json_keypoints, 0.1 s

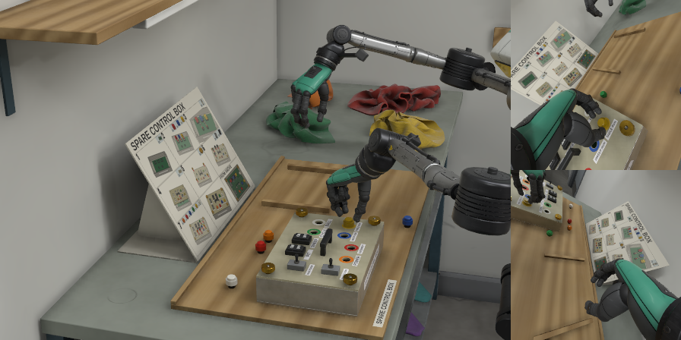R 662 -198 185, 0 -1 -100, 54 84 -1, 37, tips 15 21 124, 23 72 125, 6 73 125, -10 40 66, -21 39 60. L 489 150 107, 3 -1 -100, -86 51 -3, 25, tips 15 -28 125, 24 -68 125, 6 -68 125, -10 -43 56, -22 -42 51. Base. Camera 162 1782 898, 29 -88 -38, -95 -31 -2
{"right": {"points": [662.3, -197.5, 304.9, 646.6, -222.0, 185.1, 677.3, -174.4, 184.7], "thumb": [14.9, 21.0, 124.0], "index": [23.5, 72.5, 125.5], "middle": [6.3, 72.8, 125.1], "ring": [-9.8, 40.1, 65.9], "little": [-21.4, 38.9, 59.6]}, "left": {"points": [485.3, 151.8, 226.8, 469.0, 161.8, 106.2, 508.1, 138.9, 107.5], "thumb": [15.2, -27.8, 124.9], "index": [23.8, -68.3, 125.2], "middle": [6.1, -68.2, 125.2], "ring": [-9.9, -43.1, 55.8], "little": [-21.8, -41.8, 51.0]}, "base": [0.0, 0.0, 0.000]}

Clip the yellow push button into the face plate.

{"right": {"points": [662.2, -197.6, 304.8, 646.7, -222.2, 185.0, 677.4, -174.4, 184.6], "thumb": [15.0, 20.9, 124.0], "index": [23.4, 72.5, 125.5], "middle": [6.3, 73.3, 125.0], "ring": [-10.0, 40.2, 65.7], "little": [-20.9, 39.0, 59.1]}, "left": {"points": [488.9, 151.2, 234.1, 468.3, 162.7, 114.0, 509.4, 138.6, 114.1], "thumb": [15.3, -26.1, 124.9], "index": [23.8, -68.5, 125.2], "middle": [6.1, -68.5, 125.2], "ring": [-9.9, -40.9, 61.6], "little": [-21.3, -39.1, 55.2]}}
